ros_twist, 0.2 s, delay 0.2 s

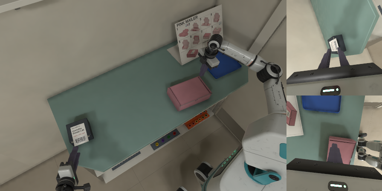R 549 -372 985, 0 0 -100, -95 30 0, 0. L 646 468 984, 70 -51 -50, -41 29 -87, 30. Base. Camera 247 391 1902, 39 -35 -85, -66 -75 0

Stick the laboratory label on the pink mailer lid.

right_twist: {linear: {x: 0.000, y: 0.000, z: 0.000}, angular: {x: 0.00, y: 0.00, z: 0.00}}
right_gripper: {position: 0.000}
left_twist: {linear: {x: 0.049, y: -0.036, z: -0.128}, angular: {x: -0.53, y: -0.72, z: -0.03}}
left_gripper: {position: 0.030}
cmd_vel: {linear: {x: 0.000, y: 0.000}, angular: {z: 0.00}}
